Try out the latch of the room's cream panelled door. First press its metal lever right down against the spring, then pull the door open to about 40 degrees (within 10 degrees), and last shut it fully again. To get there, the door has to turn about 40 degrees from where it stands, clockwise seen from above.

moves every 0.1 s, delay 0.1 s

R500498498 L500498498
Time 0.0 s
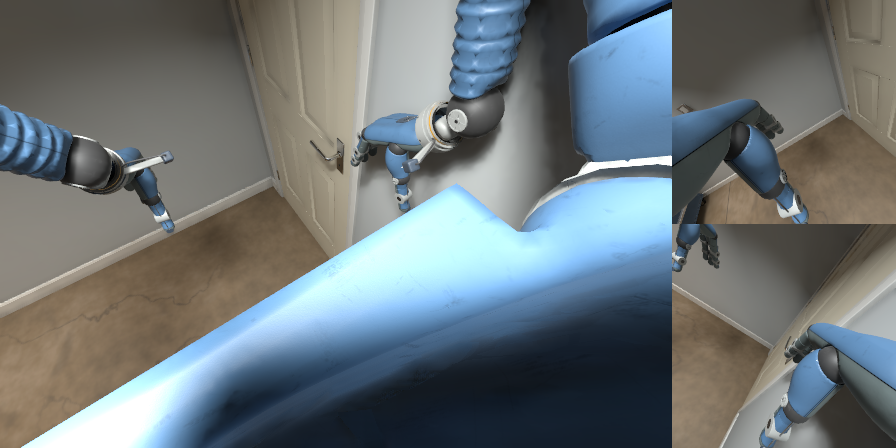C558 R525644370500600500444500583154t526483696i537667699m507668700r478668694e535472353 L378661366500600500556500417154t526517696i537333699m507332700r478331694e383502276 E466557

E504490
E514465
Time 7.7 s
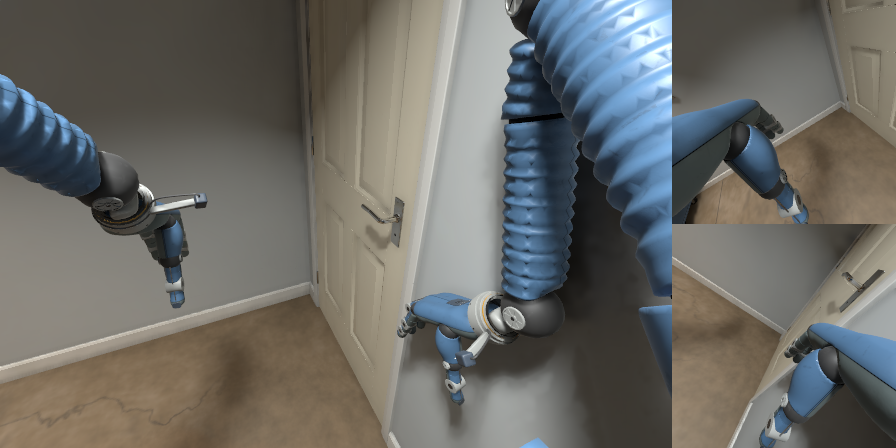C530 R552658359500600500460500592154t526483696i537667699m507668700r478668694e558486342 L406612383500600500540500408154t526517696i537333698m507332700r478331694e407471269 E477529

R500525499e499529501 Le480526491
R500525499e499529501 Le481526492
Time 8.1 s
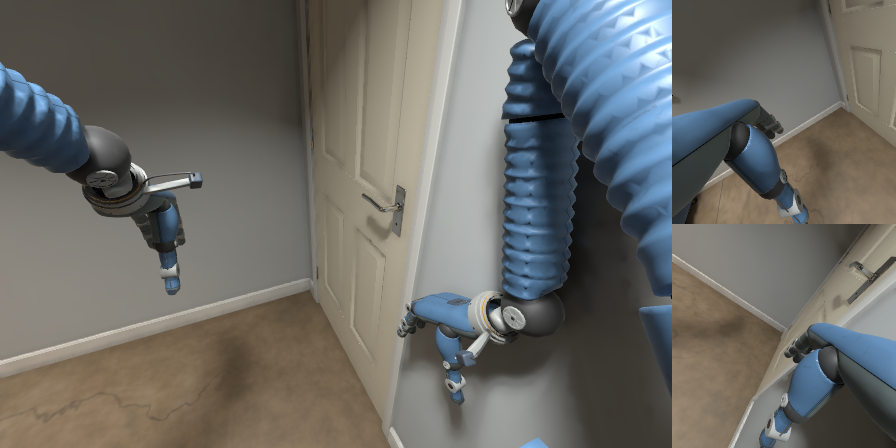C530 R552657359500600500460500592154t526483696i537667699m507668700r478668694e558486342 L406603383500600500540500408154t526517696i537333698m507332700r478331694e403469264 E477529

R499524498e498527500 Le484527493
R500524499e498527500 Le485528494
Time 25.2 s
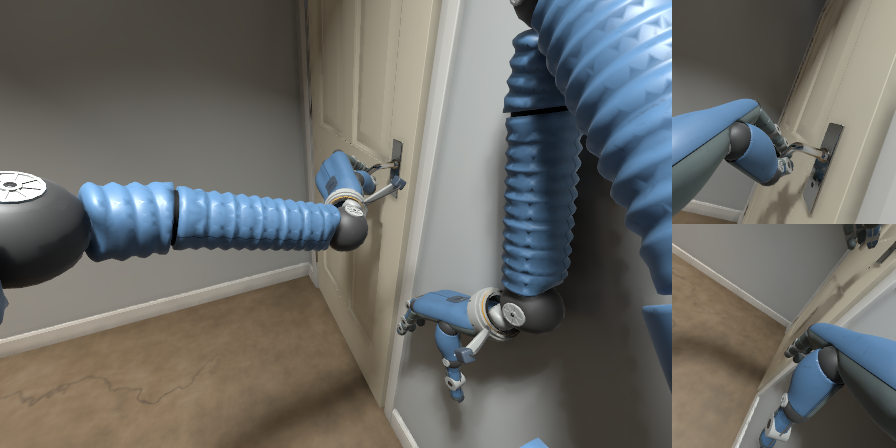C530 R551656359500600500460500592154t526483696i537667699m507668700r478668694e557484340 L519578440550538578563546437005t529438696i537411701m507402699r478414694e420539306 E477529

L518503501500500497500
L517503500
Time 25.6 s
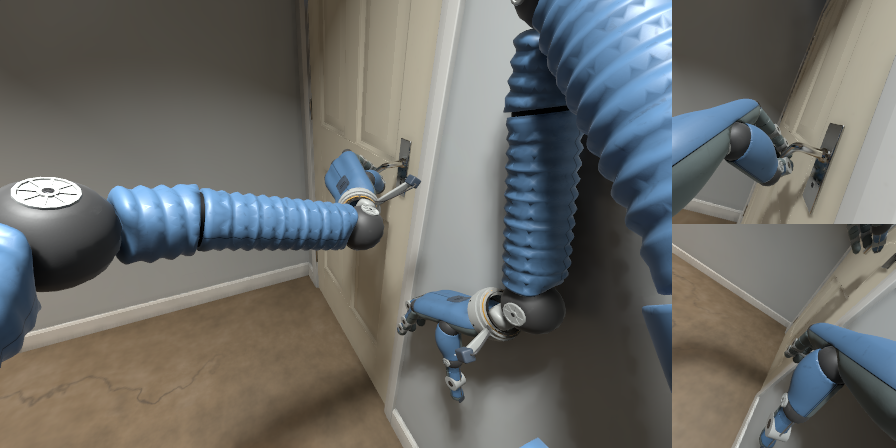C530 R551656359500600500460500592154t526483696i537667699m507668700r478668694e557484341 L523578442548538579565546439005t529438696i537412701m507402699r478414694e428541306 E477529

L508497503506502501500
R500499499 L506493506511503503500
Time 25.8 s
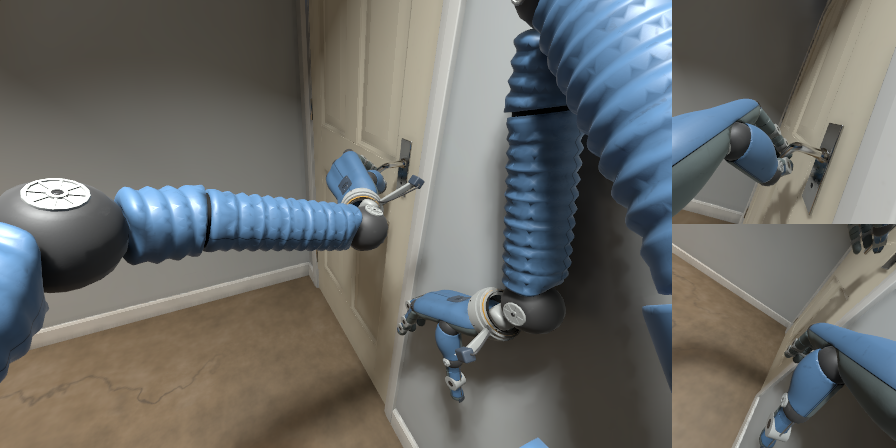C530 R551656359500600500460500592154t526483696i537667699m507668700r478668694e557484341 L524577442546537581565547441005t528438696i536412701m507402699r478414694e430541307 E477529

L506490508514503505500
L506488508516503506500t502474489i500520491m501513496e515521501
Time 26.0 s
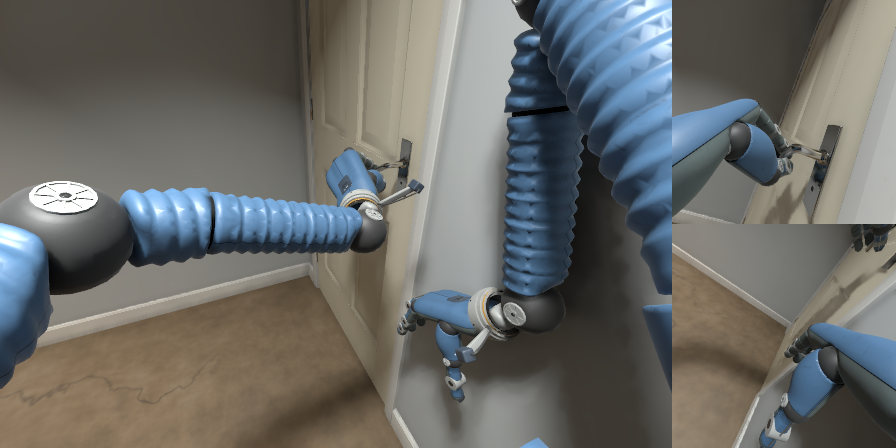C530 R551656359500600500460500592154t526483696i537667699m507668700r478668694e558484341 L523576443545533583564553444005t528438696i536413700m507402699r478414694e431542307 E477529

L506486507517503506500e512528501
L504485505517503506500e508531501
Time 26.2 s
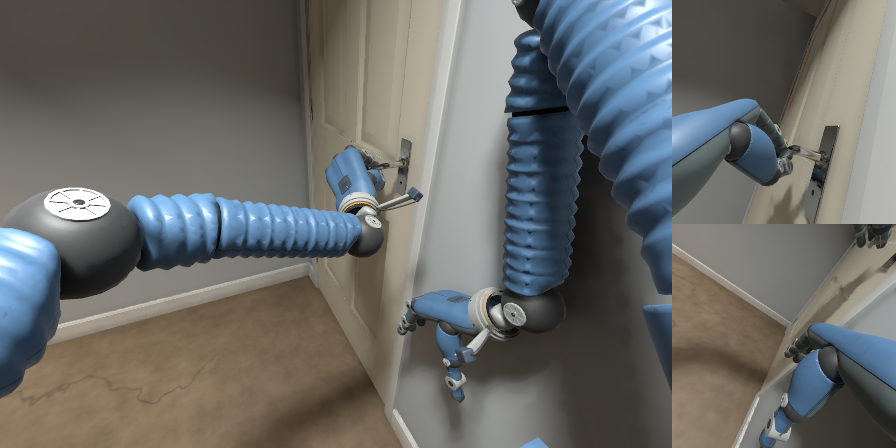C530 R551656359500600500461500592154t526483696i537667699m507668700r478668694e558484341 L523573445544528585561561449002t528438696i537418698m507401700r478414694e433543307 E477529

L501484503517502506500m501516495r500501500e509526500
Re500501501 L500485500515502505500m501515495e510522500
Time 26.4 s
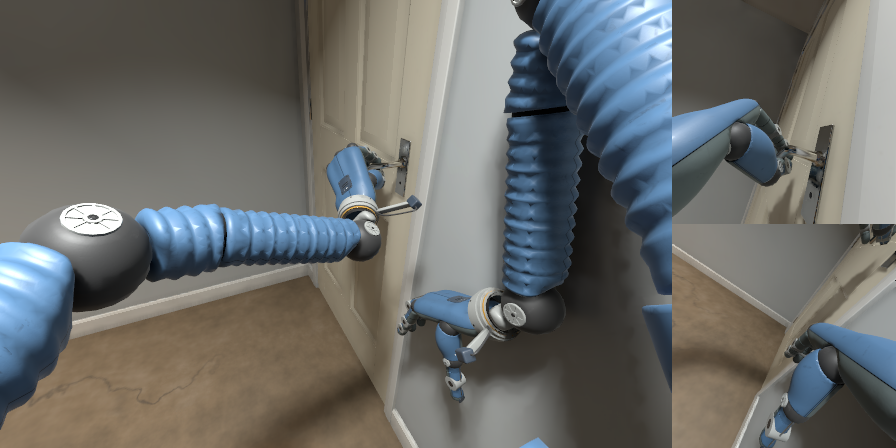C530 R551656359500600500460500592154t526483696i537667699m507668700r478668694e557484340 L523570446544520588556570456000t527436695i538419698m507402700r478414694e434550307 E477529

R499498498 L501487499513502504500e511522500
L501487498510502503500e507521500
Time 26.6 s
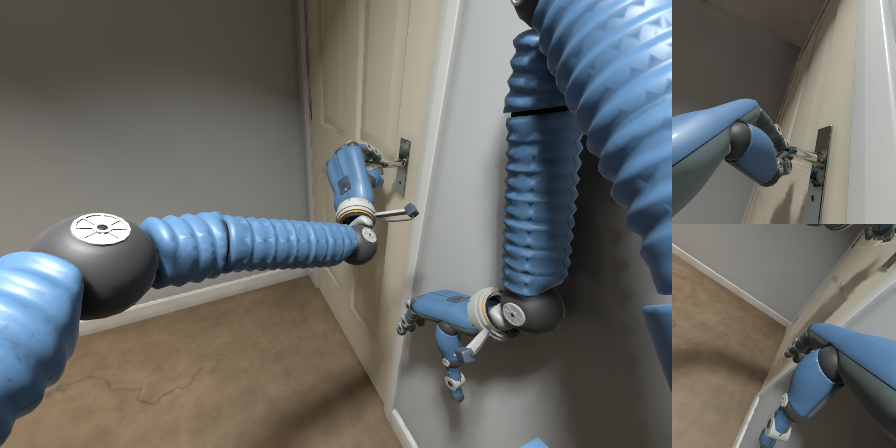C530 R551656359500600500460500592154t526483696i537667699m507668700r478668694e557484340 L523568447544515589554574461000t527437695i537419697m507402700r478415694e434551307 E477529

L501489498508501502500e505519498
L501489498505501501500
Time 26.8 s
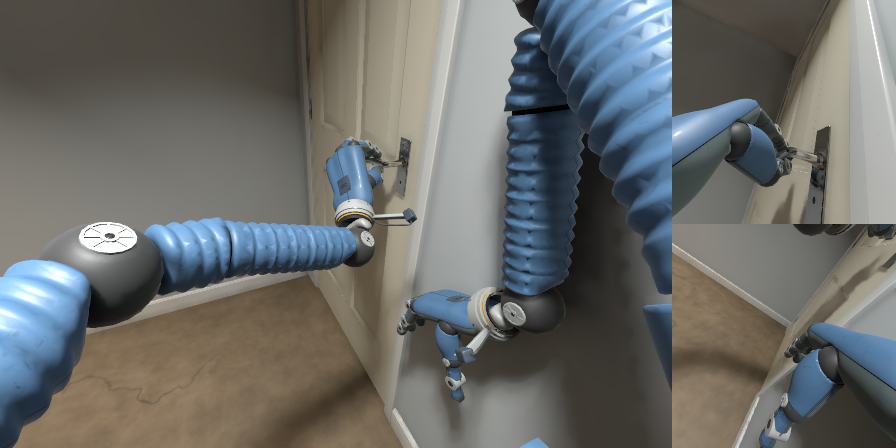C530 R551656359500600500460500592154t526483696i537667699m507668700r478668694e557484340 L523567447544511589552578465000t526437695i537420697m507402700r478415694e435554306 E477529

L500491498503501500500
Lt505475490
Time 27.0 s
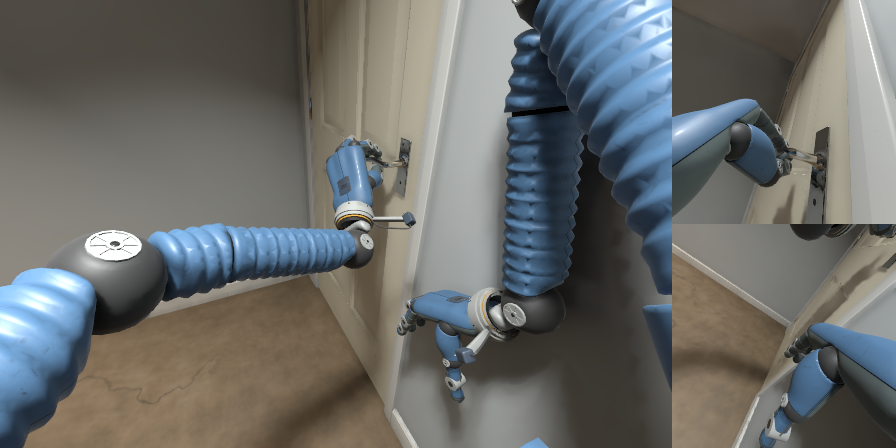C530 R551656359500600500460500592154t526483696i537667699m507668700r478668694e557483340 L523566447543508590551580468000t526437695i537420697m507402701r478415694e436556306 E477529

L500493498
hold
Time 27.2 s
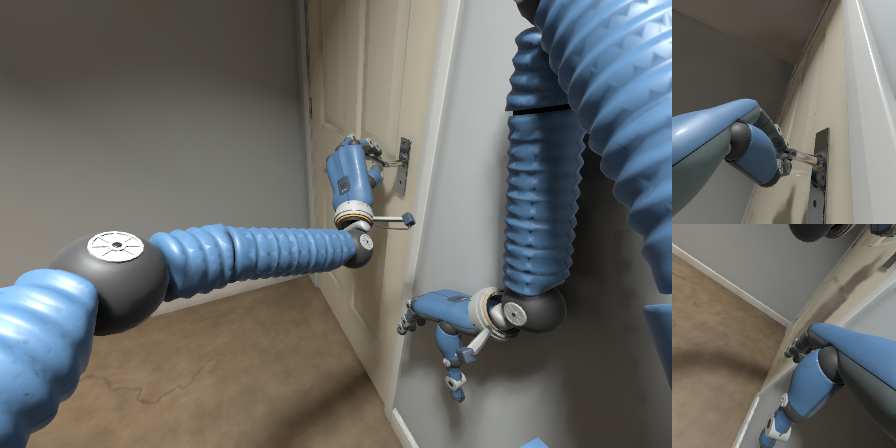C530 R551655359500600500460500592154t526483696i537667699m507668700r478668694e557483340 L523565447544506590551580470001t526438695i537420697m507402700r478415694e436556306 E477529

Lt506474490
Lm500515494
hold
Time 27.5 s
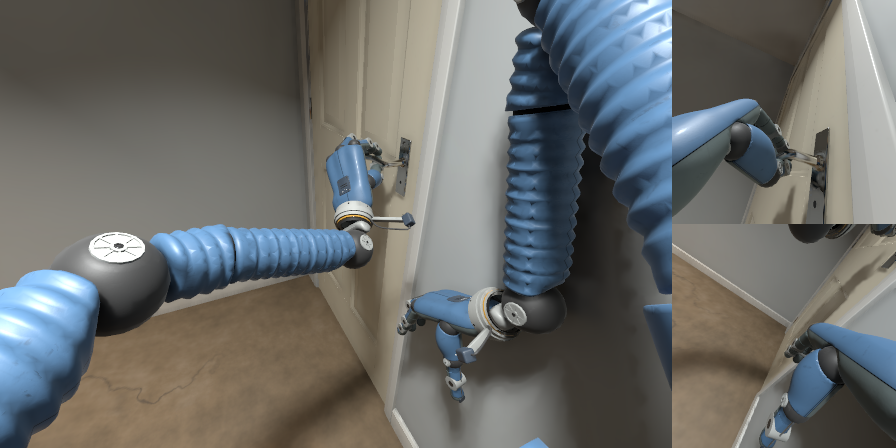C530 R551655359500600500460500592154t526483696i537667699m507668700r478668694e557483340 L523565447544506590551581470001t526438695i537420697m507402701r478415694e436556306 E477529

L499495497497502499500t503487496i499506498m500508498
L497495497497503499500t501500500i500501500m501500500
L495495496497504499500t500501500i500499500m501499500r500498500
